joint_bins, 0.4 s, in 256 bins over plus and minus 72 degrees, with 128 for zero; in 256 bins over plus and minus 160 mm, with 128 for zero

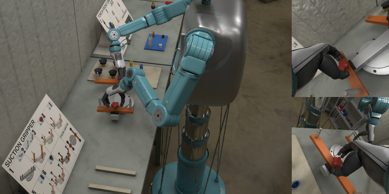R joints 51 28 -67 67 95 -74 -89, 427 -131 942, 1 1 -100, -42 91 0, 50, tips 15 15 124, 24 79 125, 7 79 125. L joints 18 21 -51 107 -5 -81 59, 407 97 943, 0 -1 -100, -100 -7 0, 50, tips 15 -15 124, 24 -79 125, 6 -79 125. Torso joints 483. Base. Camera 20 1511 2167, 13 -77 -63, -99 -17 1

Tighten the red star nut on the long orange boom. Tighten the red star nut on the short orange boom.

129 127 128 126 128 126 125 132 128 128 128 128 128 128 128 128 128 126 117 131 122 113 113 145 132 128 128 128 128 128 128 128 128 128 128 128 128 128
